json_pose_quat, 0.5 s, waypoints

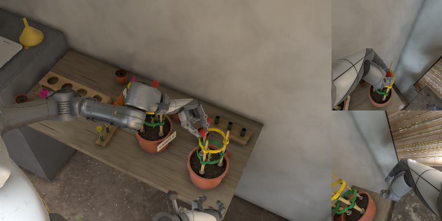R 507 -331 994, 72 33 -61, 39 -92 -3, 16, tips 15 28 134, 16 73 136, 7 47 80, -11 44 71. L 627 -182 1100, -1 -70 -71, -100 2 0, 5, tips 16 -35 134, 19 -63 136, 7 -49 67, -12 -47 60. Base. Camera 92 -529 2041, 44 41 -80, 69 -73 0
{"right": {"position": [0.507, -0.331, 0.994], "rotation": [0.101, -0.879, -0.174, -0.432], "gripper": 0.016, "thumb": [0.015, 0.028, 0.134], "index": [0.016, 0.073, 0.136], "middle": [0.007, 0.047, 0.080], "ring": [-0.011, 0.044, 0.071]}, "left": {"position": [0.627, -0.182, 1.100], "rotation": [0.271, 0.647, -0.660, 0.268], "gripper": 0.005, "thumb": [0.016, -0.035, 0.134], "index": [0.019, -0.063, 0.136], "middle": [0.007, -0.049, 0.067], "ring": [-0.012, -0.047, 0.060]}, "base": [0.000, 0.000, 0.000]}

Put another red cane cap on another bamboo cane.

{"right": {"position": [0.508, -0.331, 0.994], "rotation": [0.101, -0.879, -0.175, -0.432], "gripper": 0.015, "thumb": [0.015, 0.029, 0.134]}, "left": {"position": [0.627, -0.205, 1.087], "rotation": [0.265, 0.649, -0.663, 0.263], "gripper": 0.000, "thumb": [0.019, -0.055, 0.127], "index": [0.020, -0.042, 0.127]}}
